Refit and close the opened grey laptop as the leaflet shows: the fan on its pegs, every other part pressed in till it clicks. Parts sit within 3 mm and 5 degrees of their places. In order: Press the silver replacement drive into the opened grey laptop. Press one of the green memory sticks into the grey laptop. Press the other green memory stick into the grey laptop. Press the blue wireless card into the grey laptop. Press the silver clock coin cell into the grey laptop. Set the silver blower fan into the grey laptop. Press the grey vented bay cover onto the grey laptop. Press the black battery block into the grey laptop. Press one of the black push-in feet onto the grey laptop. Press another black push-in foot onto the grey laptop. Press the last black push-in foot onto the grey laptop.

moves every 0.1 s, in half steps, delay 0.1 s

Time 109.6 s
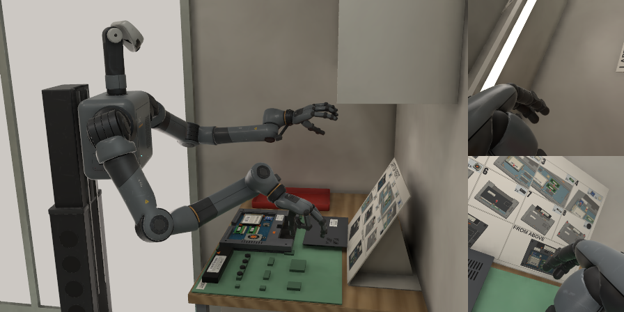C513 R555639601523597503585481450085t516496624i528597625m506598625r487540566e444621574 L590580718589545504461572558085t517504624i528403624m506402625r483403621e453591748

R534510525495488516500e552472506 L528586441476490547500
R534512525498488516500e554466498 L520588440477490548500
R530512520499488514500e546470502 L511588438482490549500e539494464
R527512517499490512500 L504588441487488548500e538498459
R523514517498492509500 L494592444490486547500
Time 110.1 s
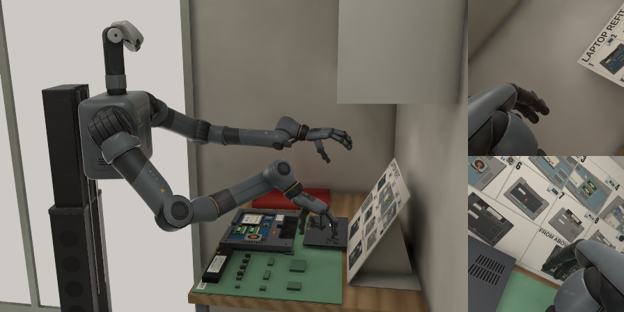C513 R564642607508600501591494460085t517496624i528597625m506598625r487540566e458614576 L596605702561579496428558537085t517504624i528403624m506402625r483403621e465587740

R519514514498494506500 L488592452493486547500
R514514511499494504500 L481596459496484546500
R510514507 L476594465499482544500
R506514505500496500500 L476590472503482540500
R506512505e508494493 L477578481505484534500
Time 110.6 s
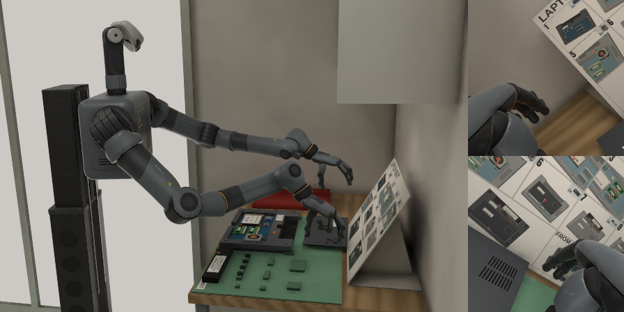C513 R568646611501600500594499465085t517496624i528597625m506598625r487540566e463610580 L592631690523597496405523522085t517504624i528403624m506402625r483403621e473589727

R503512502 L480562487504488525500
R502510501 L485546494504490518500
R499506502 L491526498503494510500
hold
hold
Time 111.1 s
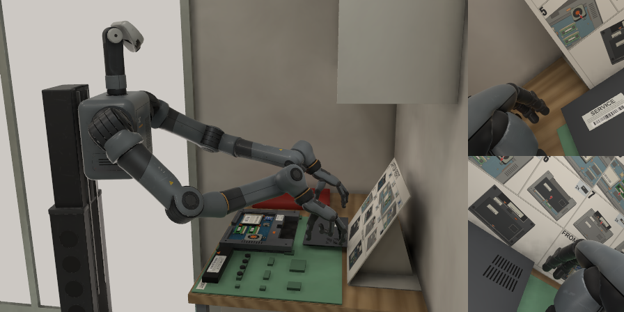C513 R569649611502600500594498467085t517496624i528597625m506598625r487540566e464609579 L586647687502600500401502512085t517504624i528403624m506402625r483403621e476590718

hold
hold
hold
R497498500 L497500500
hold
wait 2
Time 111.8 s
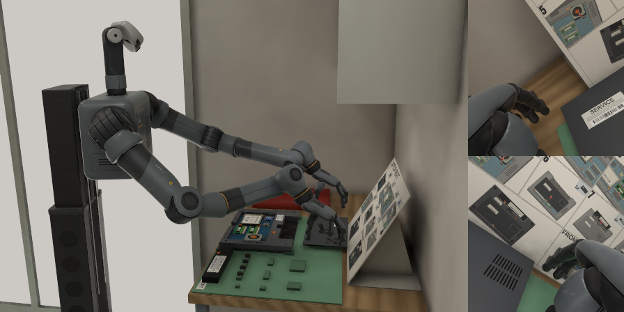C513 R569649611502600500594498467085t517496624i528597625m506598625r487540566e464609579 L586647687502600501401502512085t517504624i528403624m506402625r483403621e476590719

hold
R501510496502500501500 L500518500499498502500
R502518494500500503500 L502534501
R501520496 L500532500
R500516503 L501520498
R499518504 L498520496
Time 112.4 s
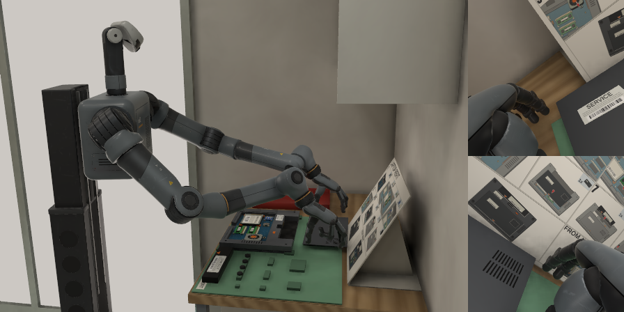C513 R569652610500600501594500467085t517496624i528597625m506598625r487540566e464609579 L586652687501600500401501511085t517504624i528403624m506402625r483403621e476592716

R499520504 L498520496
R500516503e501498498 L498516496
R502510504e505494494 L499510494
R501504506e508492493 L498504493
R501500508e506494495 L498500493
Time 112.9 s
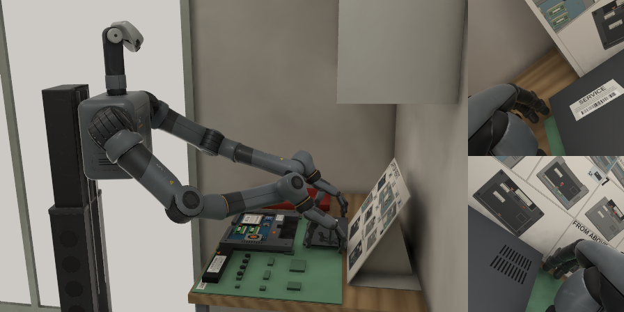C513 R569656612501600500594500467085t517496624i528597625m506598625r487540566e464609580 L586656686501600500401501511085t517504624i528403624m506402625r483403621e476593714

R501498508e506494499 L498500493
R501498508 L499500492
hold
hold
Rt502499500
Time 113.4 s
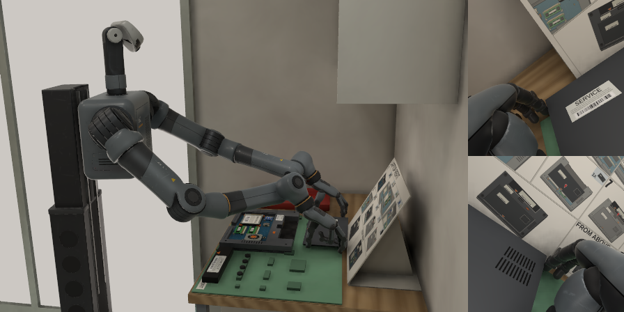C513 R570656613500600500594500466084t515496624i528597625m506598625r487540566e465608579 L586657684501600500401501511085t516504624i528403624m506402625r483403621e476593713

Lt502501500
Rt503499500 L499498494i500500501
R500492503i500501499 L499490494
R500482503 L498484496
R499476504 L498478496t503501500i500501500
R496474505t503500500i500501500 L495474496
R484470505 L482470497e489496534
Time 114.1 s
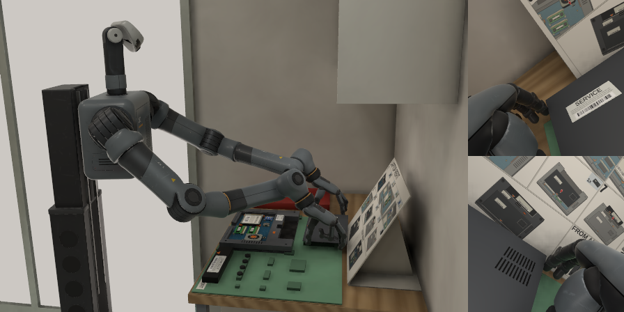C513 R570653613500600500594500467085t516496623i528597624m506598625r487540566e465608579 L586653684501600500401501511085t516504623i528403625m506402625r483403621e476593715

R467466508t504499500 L463468500
R444468511 L440470503497500500500t503501500
R425472514 L424472506i500500499
R416478515 L411478506
R412482515500498500500e449530475 L406484505499498502500
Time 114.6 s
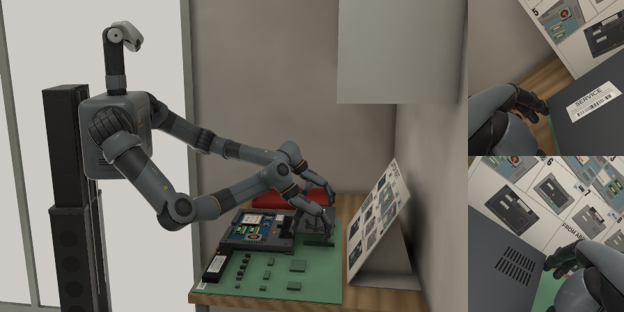C513 R556646615501600500594499467085t516496623i528597625m506598625r487540566e459613574 L572646686502600500401502510085t516504623i528403625m506402625r483403621e468595729

R412488515t505500500e448528476 L406490505t504501500
R412494515e446526482 L406494505
R409496515502500501500e445526487 L405496507
R408496517t505499501e445522487 L405500507
R409500515 L405502507499498502500i500500501
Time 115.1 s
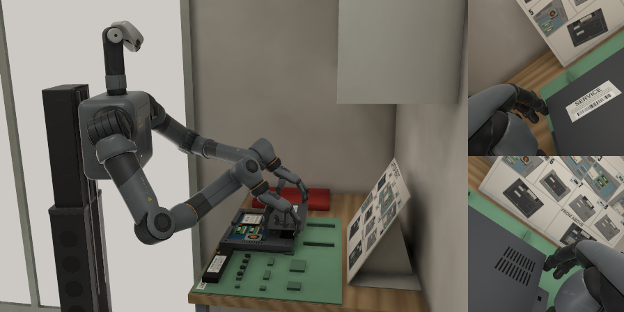C513 R533644618501600500595499468085t516496623i528597625m506598625r487540566e444620568 L548644689502600500400502509085t517504623i528403624m506402625r483403621e451597745

R412504515502500501500 L407502508
R419506515 L414506506
R430506513 L426508502e450488528
R447508511500500500500t502502501i500498501m500499500 L443510503t504500501
R461510509t501506501i500496501m500496500r500500498 L457510501
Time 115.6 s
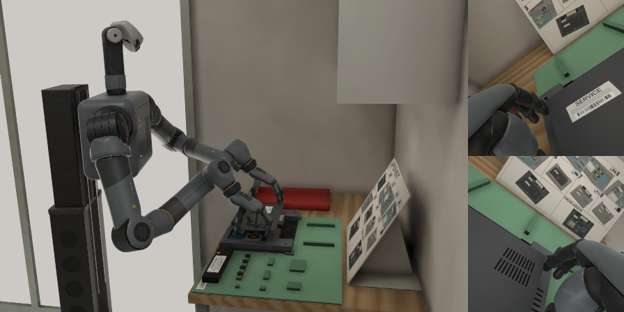C513 R512646621501600501595499469086t516495624i528597625m506598625r487540566e429624565 L526646692502600500400502509085t516504623i528403625m506402625r483403621e434596754

R475512507t501510502i500494501m500494500r500500497 L471512499
R484510505 L482510497t502499500
R492506504t502507500r500500497 L490506497t500490501i500505501m500503500
Rt503502500i500499500m500501500r500500497 Lt500480502i499511502m500506500
Rt503499499i500501500m500502500 Lt500476501i499514501m500508500
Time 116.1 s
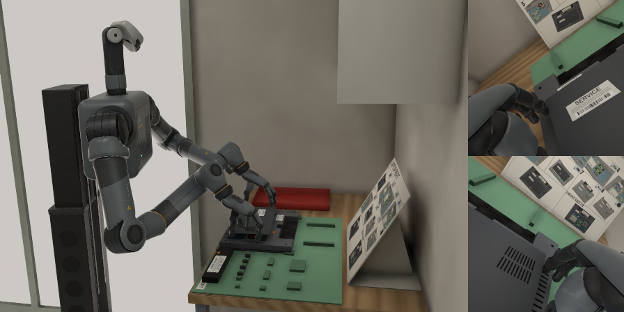C513 R507648621501600501595499469072t514504625i528593626m506592625r487540563e424625564 L521648693501600500400501508078t517499625i528404625m506404625r483403621e428595756

Rt503497500m500503500r500500497 Lt500486500i499509500m500504500
R498500503t503497500i500503500m500503500r500501498 L499500494t499517498i501491498m500494500
R495504504503504500500t503498500r500501500 L502504494500504500500i501487498m500493500
R492510504503506500500t503498500r500500502 L505506494503508500500i501488498
R495512504t502500500r500500503 L502506494i501494499
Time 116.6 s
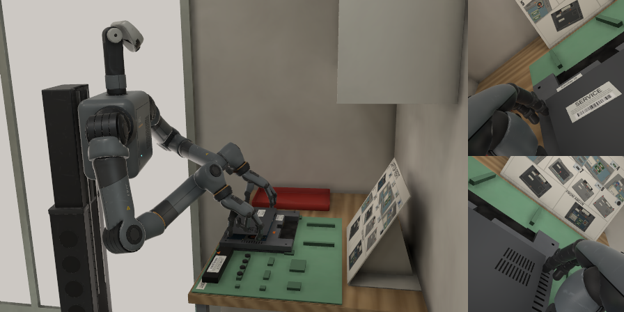C513 R506649621501600501595499468079t515500625i528595626m506596625r487541560e424625564 L521649693501600500400501509081t517500625i528402625m506403625r483403621e429596756

R498510503t502502500i500499500m500499500r500500501 L501506496
R500506503t502504500m500498500r500501499 L500504497t501502499
Rr500501497 L500504497t501503499i500500499
R500500500t501500500m500499500 L498502499i500501500
R498500499t501498500i500500499m500501500r500500499 L498500499t502503499i500501500
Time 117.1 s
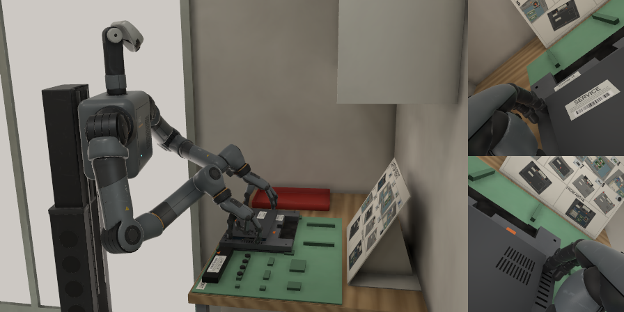C513 R505651621501600501594499467076t516503624i528595625m506594625r487542560e422625564 L522650693501600501401501511085t516503624i528400624m506403625r483403621e429596756

R500500497t501497500i500501500m500502500r500499501 L500498500i500501500
R500500497t501497500r500499503 L500498503i500501500
R500500497i500501500 Li500501500
R498500496r500500503 L500500503t501501500
R498500496t501497499i500501499m500502500r500499505 L501500506t500499501i500501501
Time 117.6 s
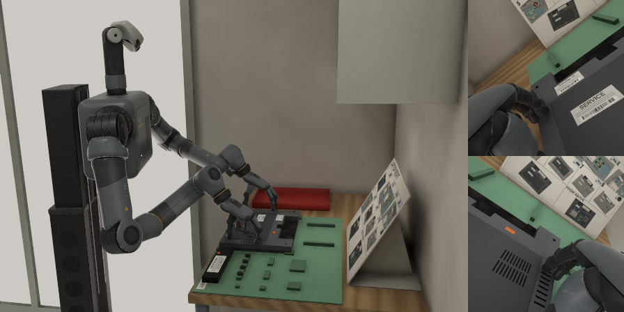C513 R505651621501600502594499467081t516499624i528596625m506596625r487541562e422625563 L522650693501600501401501511087t517505623i528401624m506403625r483403621e429596756

R499500494 Lt499499501
R499500494 L501500506
R499500494t500499500i500501500e502498491 L501500506i500501500
R499498494 L501498506t500499500
R499498494 L502496504
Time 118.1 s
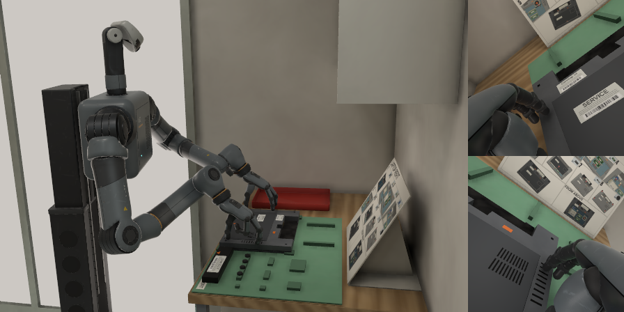C513 R505651619501600502594499467085t517496623i528597624m506598625r487540566e421625562 L522650695501600501401501511085t517505624i528403625m506403625r483403621e429595756

R498494496 L500494503
R498492499 L499492502
hold
hold
hold
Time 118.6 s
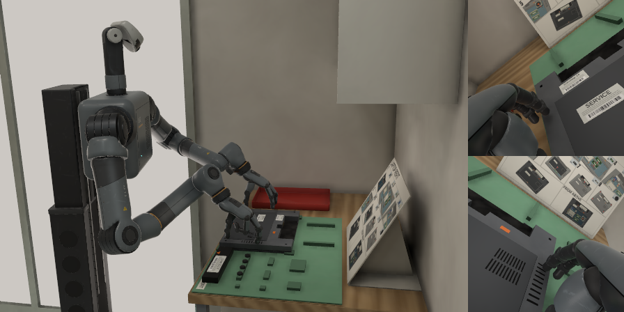C513 R505650619501600502594499467085t517496624i528598625m506598625r487540566e421625562 L522649695501600501401501511084t517504624i528403625m506403625r483403621e428594757

R505498504500498500500 L498500496497498500500
R508498509497496500500 L496500489497494500500
R511498523497496500500 L492498474
R510498540 L490498460
R509500542 L491500458
R507502535 L493504465
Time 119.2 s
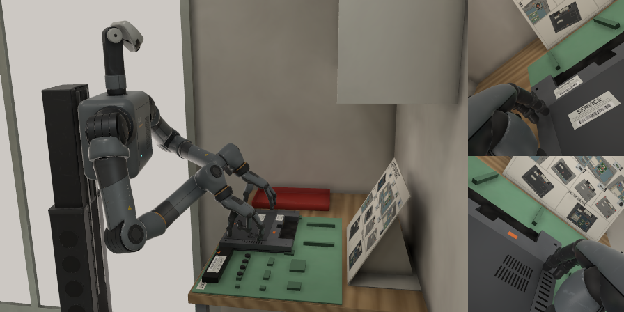C513 R507650624501600500595499469085t517496624i528598625m506598625r487540566e425625565 L520649690501600500400501508084t517504624i528403625m506403625r483403621e429597755

R503506522 L495506476
R503506510 L497506488
R500508503 L498508496
R500512500 L498512499
R500514500 L500514500
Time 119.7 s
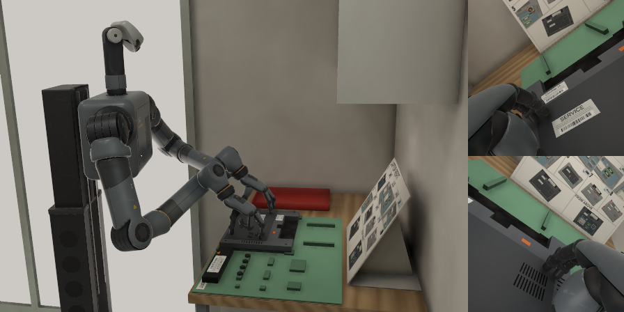C513 R508651629501600500595499469085t517496624i528598625m506598625r487540566e428626569 L519650685501600500400501508084t517504624i528403625m506403625r483403621e430601752

R500516500 L500516500
R500518500 L500518500
R500518500 L500518500
Rm500499501
hold
R500512500 L500510500m500499501
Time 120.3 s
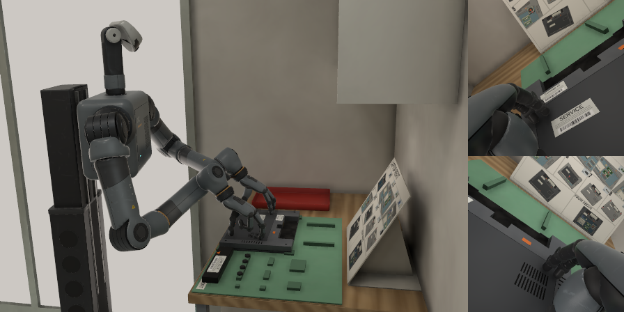C513 R508652629502600500595498469086t517496624i528598625m506598624r487540566e427626569 L519651684503600500400503508085t517504624i528403625m506403624r483403621e430601751

R500504500 L499504502
R500496500e505498496 L500494500
R500490500 L502488501
R500490500 L502488501
hold
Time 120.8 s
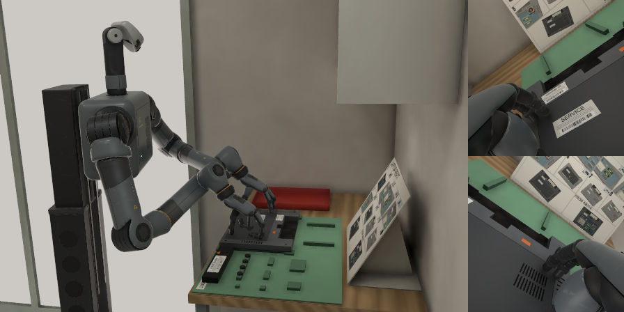C513 R508651629501600500595499469085t517496624i528598625m506597625r487540566e428626569 L519650685501600500400501508085t517504624i528403625m506402625r483403621e430601752

hold
L500500500
R501496498t500503500i500496500m500498500 L500498500
R498482493t500508500i499491500m500492500 L500484500e507488508
R492466484501498498500t500512500i499487500m500489500 L502464501
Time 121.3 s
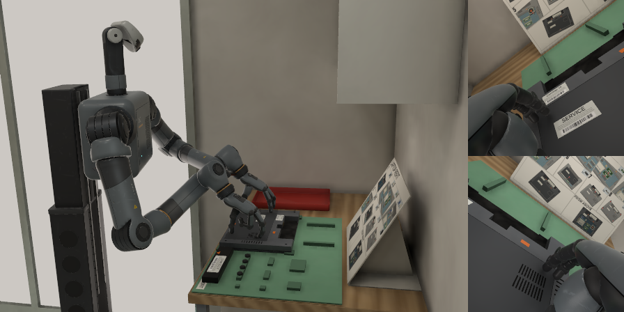C513 R508649629501600500595499469081t517498624i528595625m506596625r487540566e428626569 L519649685501600500400501509085t517504624i528403625m506402625r483403621e431601752

R477466458503496492500t500502500i500499500m500500499 L502440507
R461474431504496488500t500505500i500497500m500498499r500500499 L504422511
R451484412504494488500t500501500i500497500m500497500r500501500e416474408 L508412523501500498500
R449492405502494491500t500504500e410458403 L513408537502498497500
R447500406498492499500t500499500i500499500m500499500r500500501e414448411 L520414554502498494500
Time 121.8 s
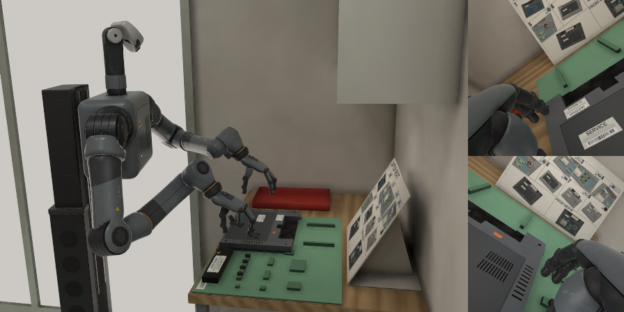C513 R499642613509600504596493473064t517506624i527586625m506588624r487540566e416623555 L521630689502600500400502508085t517504624i528403625m506402625r483403621e433593757

R451508412496492509500t500504500i500498500m500498500r500500499e423446426 L524422568502498494500
R458516422495494514500t500501500i500499500m500498500r500499500e438448442 L528436580502496494500
R466520435496496512500m500499500e451452456 L530446587503496492500
R476526455497496508500t500505500i500497500m500497500r500500499 L534458592504496491500
R487526473t500501500i500499500m500499500r500501500 L534466595503496490500
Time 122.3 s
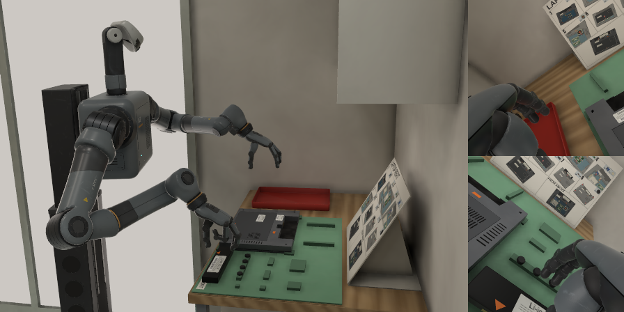C513 R488645593502600502598498479059t517508624i527584625m506585625r487540566e397609537 L527613706508600502400508506085t517504624i528403625m506402625r483403621e429579764

R494516488499500502500t500505500i500498500m500497500r500500499 L535476598503494490500
R498506496t500499500i500502500m500501500r500500501 L533486599504494491500
Rm500501500 L531494590504496491500
Rm500501500 L527500575503498492500
L519508551502498494500
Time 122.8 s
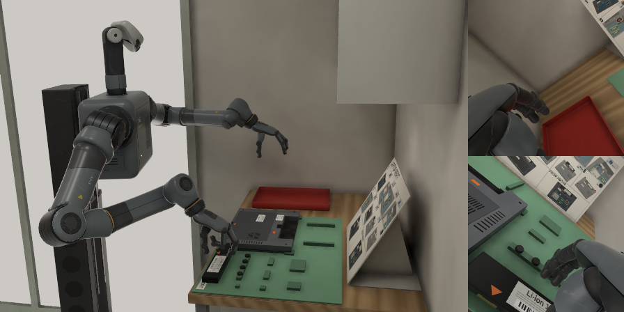C513 R487648590500600501598500480057t517511624i527584625m506584625r487540566e394606535 L537607734517598506401517502085t517504624i528403625m506402625r483403621e422573767

L512512534501498496500
L505508516
hold
L500500500
hold
R500502500
R500514500
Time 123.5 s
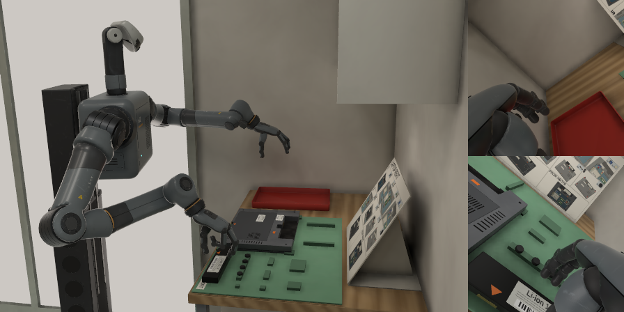C513 R487648590500600501598500480057t517510624i527584625m506584625r487540567e394606535 L539608740519598506402519502085t517504624i528403625m506402625r483403621e420573767

R501526498
R501528498
R500524500
R499518502500498500500
R500514500
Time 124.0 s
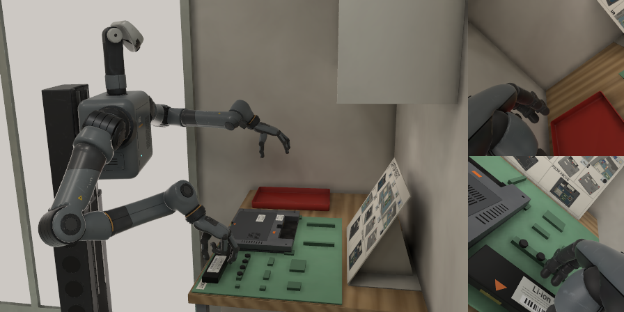C513 R487654590500600501598500480057t517510624i527584625m506584625r487540567e393607536 L539608740519598506402519502085t517504624i528403625m506402625r483403621e420573767

R500508500
hold
hold
Rt500502500i500497500m500497500
Rt500508500i499492500m500492500
Rt500511500i499488500m500488500
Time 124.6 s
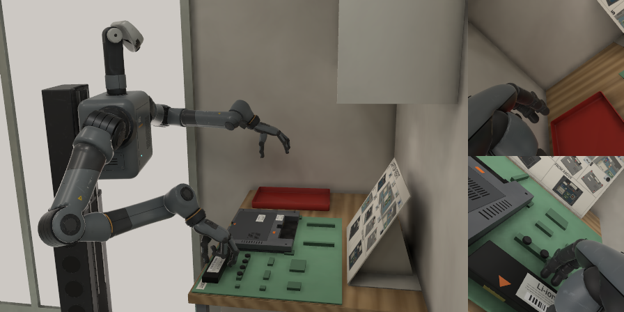C513 R487656590500600501598500480057t517510624i527583625m506584625r487540567e393607536 L539608740519598506402519502085t517504624i528403625m506402625r483403621e420573767

Rt500511500i499489500m500489500
Rt500503499i500499499m500499499
Rt502522495i499491498m500492497r500500498
Rt504540487i499482496m500483494r500500497
Rt505547481i498477494m500478492
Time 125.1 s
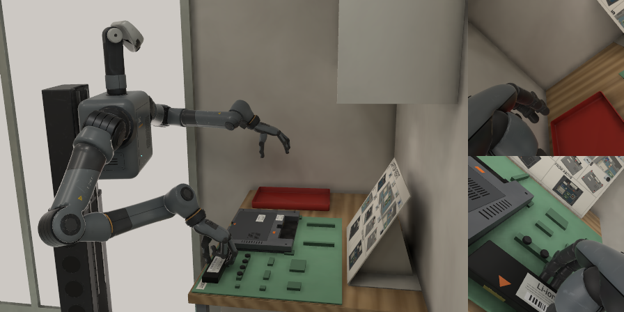C513 R487656590500600501598500480042t517518624i526576624m506576624r487540566e393607536 L539608740519598506402519502085t517504624i528403625m506402625r483403621e420573767

Rt505545482r500500497
Rt506547480i498473493m500474491r500500497
hold
Ri498473492r500500497
hold
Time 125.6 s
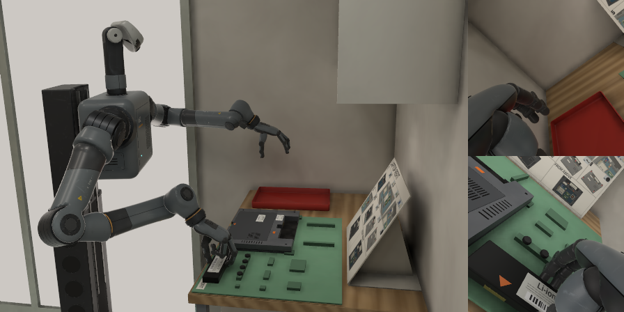C513 R487656590500600501598500480040t516519624i526575625m506575625r487540561e393607536 L539608740519598506402519502085t517504624i528403625m506402625r483403621e420573767

R500498500t505542484i498477494m500478492r500501497
R500492500t504538487i498479495m500480493
R500482500t504536488i498480495m500481493r500501498
R503472502t504534489i499481495m500482494r500501499
R508466509t504533490i499482496r500501499
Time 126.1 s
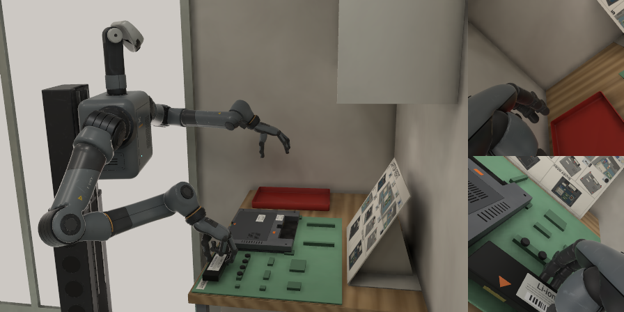C513 R487654590500600501598500480040t516518624i526575625m506575625r487541557e393607536 L539608740519598506402519502085t517504624i528403625m506402625r483403621e420573767

R522462524m500483494r500501499
R539462541t505538487i498480495m500480493e566536522
R556466559t505542484i498478494m500478492e591546538
R568472570t506544483i498476494m500477492e602548551
R571478575t506546482i498475493m500476491e605540560
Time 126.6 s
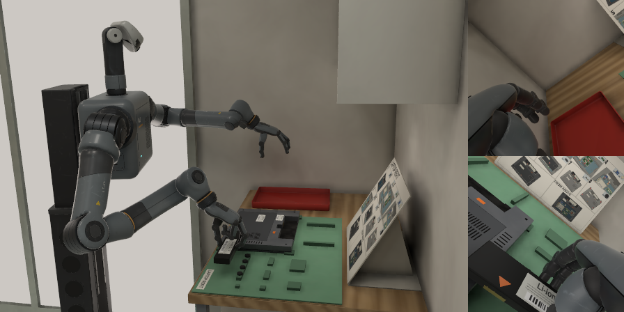C513 R497645600500600501598500480040t517518623i526575625m506575625r486543556e406614540 L539608740519598506402519502085t517504624i528403625m506402625r483403621e420573767

R571484575e600530564
R571488575t506545482i498476493m500477491e593520566
R570490577t506544483i498477494m500478492e588510565
R571492575t505542484
R570494574
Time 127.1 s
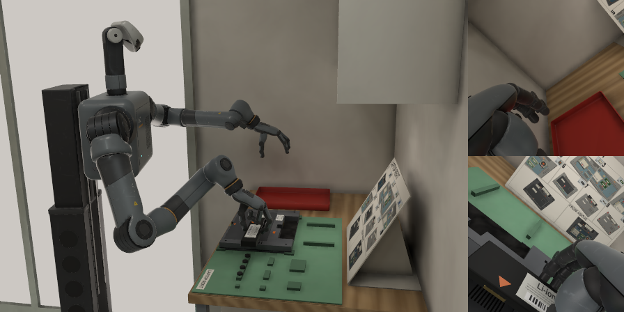C513 R516642620500600500598500480040t517518624i526575625m506575625r486543556e433621558 L539608740519598506402519502085t517504624i528403625m506402625r483403621e420573767

R570498574t505541485i498478494m500479492
R571502575
R571506575
R566508572e566466552
R558512560e567456530
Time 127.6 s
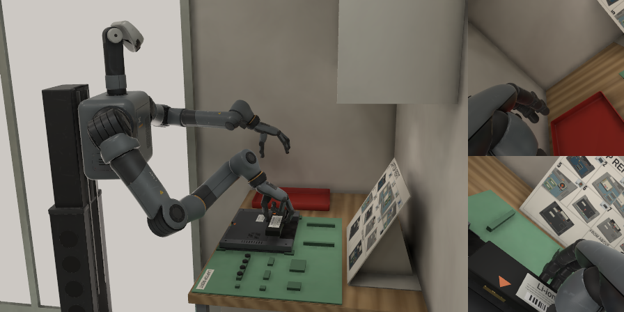C513 R535643640499600500598501480040t517518624i526575625m506575625r486543556e452618577 L539609740519598506402519502085t517504624i528403625m506402625r483403621e420573767

R548512546e561454515
R531516528e544464505
R518516516e528474499
R508512506e514486495
hold
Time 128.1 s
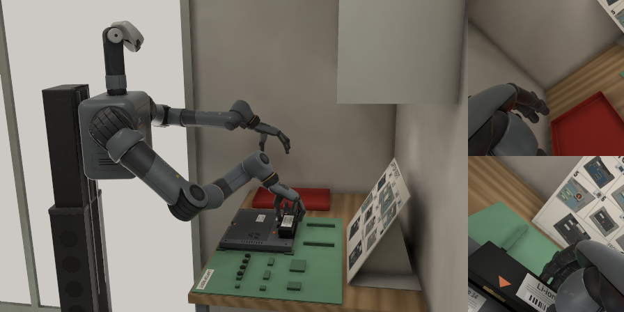C513 R545647650500600500598500480040t517518624i526575625m506575625r486543556e466608582 L539609740519598506402519502085t517504624i528403625m506402625r483403621e420573767

hold
hold
R500508497503502500500
R500520497
R498520499
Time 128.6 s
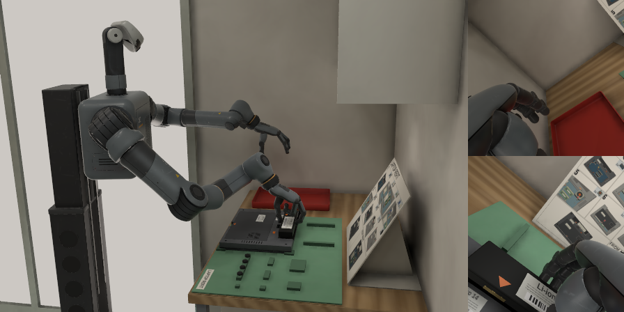C513 R545649650500600502598500479040t517518624i526575625m506575625r486543556e466607581 L539609740519598506402519502085t517504624i528403625m506402625r483403621e420573767

R497514500
R498510499
R498506499
R500504500
R500504500
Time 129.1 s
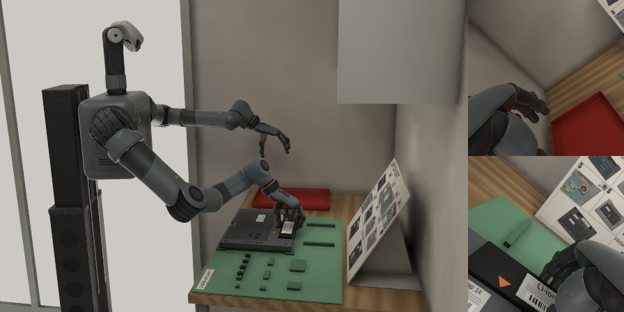C513 R545653650500600502598500479040t517518624i526575625m506575624r486543556e465608582 L539609740519598506402519502085t517504624i528403625m506402625r483403621e420573767

R499508502
R498510499
R498516499
R498524499t506542484
R498528499
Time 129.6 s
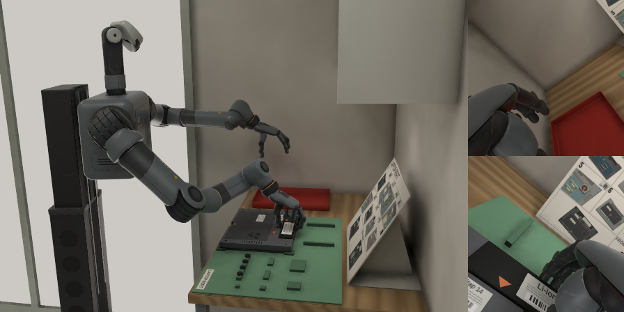C513 R545654650501600502598499479040t516518624i526575625m506575624r486543556e465609582 L539608740520598506402519502085t517504624i528403625m506402625r483403621e420573767

R498532499t507544483i498477494m500478492
Rt505546482i498476494m500477492 L503504502
Rt506548480i498475493
R500520500m500476491
R498510499
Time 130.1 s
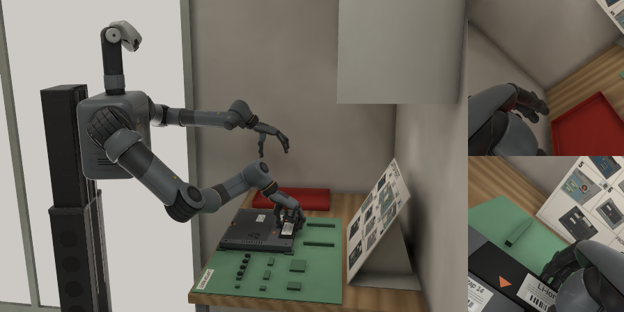C513 R545654650501600502598499479040t516518623i526575624m506575624r486543556e465609582 L538608740520598506402520502085t517504624i528403625m506402625r483403621e420573767

R500500500
R500494500t506547481m500477492
R498492499t506546482i498476494 L500498500
Rt505544483i498478494m500479492 L500498497
Rt505540486i498479495m500480493
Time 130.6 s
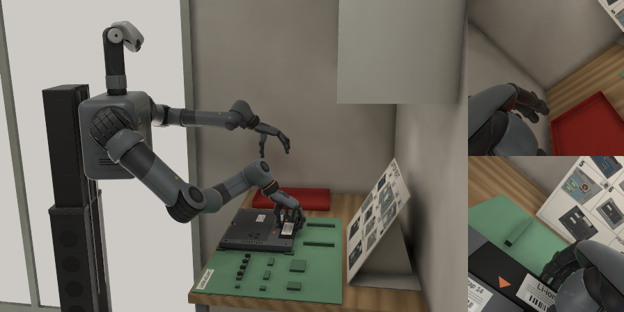C513 R545654650500600502598500479040t516518623i526575625m506575624r486543556e465609582 L539609740519598506402519502085t517504624i528403625m506402625r483403621e420573767

Rt504537488i498481495m500481494
R498494499t503528493i499486497m500486496
R498496499t501510499i500495499m500495499
R498498499t500499500i500501500m500501500
Ri500501500
R498498499t500499500i500502500m500502500
R500496500t500499500i500502500m500502500
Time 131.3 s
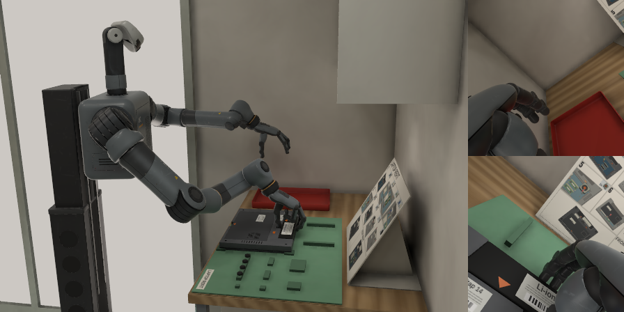C513 R545653650500600502598500479045t516515624i526577625m506577625r486543556e465609582 L539609740519598506402519502085t517504624i528403625m506402625r483403621e420573767

R500494500t500495499i500505500m500505500r500499502
R500480500t500493499i501506500m500506500r500499505
R498466499t501496500i500503500m500503500r500498506e510490493
R498460499t501499501i500499500m500499500r500498506
R500462500t500502501m500498500r500499505
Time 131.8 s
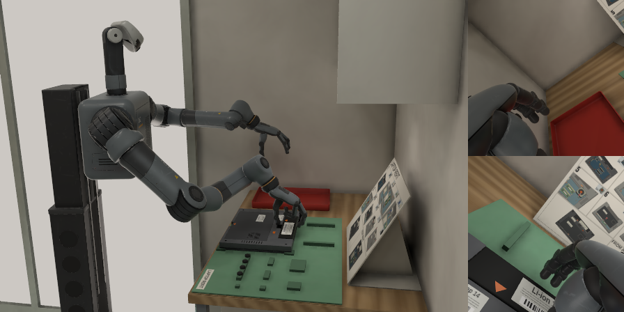C513 R545649650500600502598500479056t516510623i527583625m506583625r487541561e466608581 L539609740519598506402519502085t517504624i528403625m506402625r483403621e420573767

R500476500i500499500r500500504
Rt500502500
hold
hold
Ri500501500
Rt500494500i501507501m500489495
